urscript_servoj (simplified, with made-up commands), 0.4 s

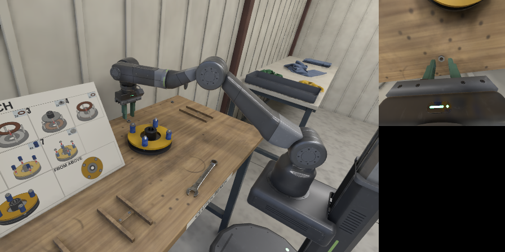R joints -20 69 23 0 87 23, 781 194 37, -1 0 -100, 5 100 0, 31. Torso joints 411. Base. Camera 71 816 536, 45 -75 -49, -81 -57 13
servoj([-0.3490, 1.2112, 0.4061, 0.0034, 1.5269, 0.4031])
rq_move(182)
set_torso([0.411])
set_base([0.000, 0.000, 0.0000])

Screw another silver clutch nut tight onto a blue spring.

servoj([-0.3494, 1.2101, 0.4513, 0.0010, 1.4744, 0.4933])
